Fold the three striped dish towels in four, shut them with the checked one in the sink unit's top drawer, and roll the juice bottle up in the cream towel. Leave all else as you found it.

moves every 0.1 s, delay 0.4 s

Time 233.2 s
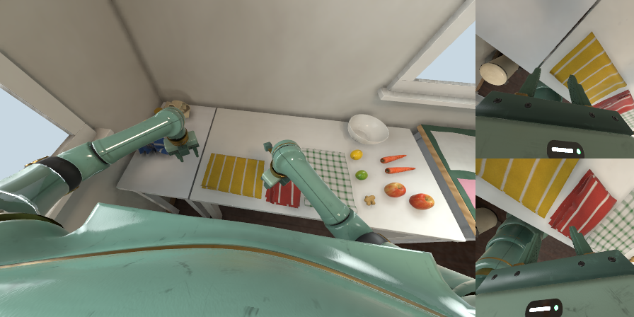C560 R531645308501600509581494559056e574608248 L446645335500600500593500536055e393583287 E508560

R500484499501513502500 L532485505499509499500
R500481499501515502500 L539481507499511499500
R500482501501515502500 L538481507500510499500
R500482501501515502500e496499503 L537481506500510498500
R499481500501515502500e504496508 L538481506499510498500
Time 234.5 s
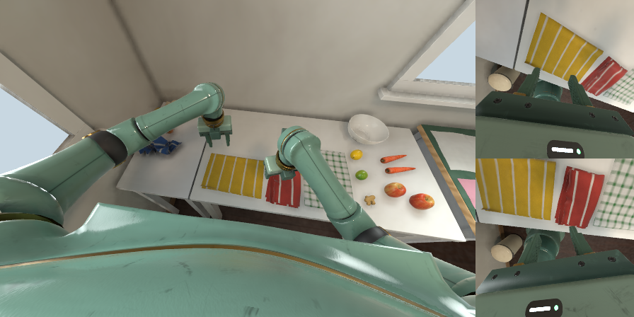C560 R530628307498599513599500514056e576606253 L481628341504600498600496504057e418581304 E508560

R500489499500509502500e512485514 L522488503500506499500
Re504494505
R499499500
hold
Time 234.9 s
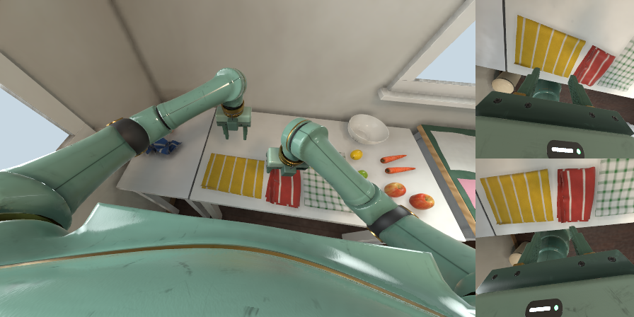C560 R531620307498599514600504491056e587597263 L498620344506600496599494489057e433576310 E508560

hold
hold
hold
R499499500
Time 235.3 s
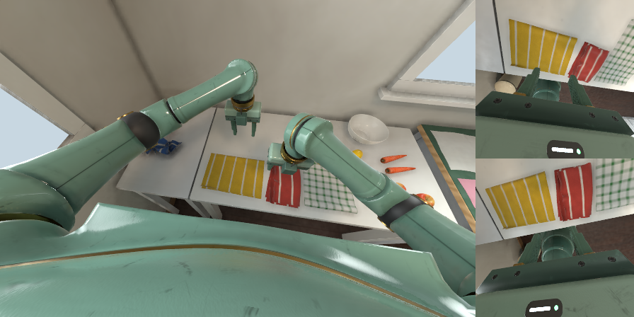C560 R531618307497599515598505483056e590593267 L503617344506600495598493483057e438574311 E508560

hold
hold
hold
R500501500e503498502 L500501500
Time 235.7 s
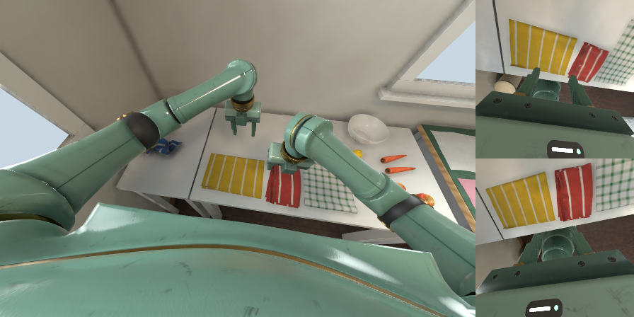C560 R531618307497599515598505483056e590593267 L503617344507600496598493483057e438574311 E508560

R500504500e511492509 L500505500e498499504
R501510500e516489514 L500510500e496501506
R501515500e516493515 L500515500e495506507
R500520500e514499514 L500520500e495511507
R500524500e511504512 L500524499e496515506
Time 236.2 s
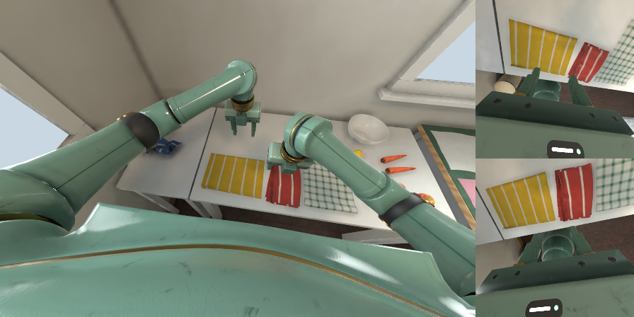C560 R530618308497599515598505484056e590592267 L503618344507600496598493483057e438574311 E508560

R500524500e509507510 L500525500e497516506
R500523500e507510509 L500524500e497517506
R500521499e505511509 L500521500e497517506
R500520499499501500500e505512508 L500520499e497518506
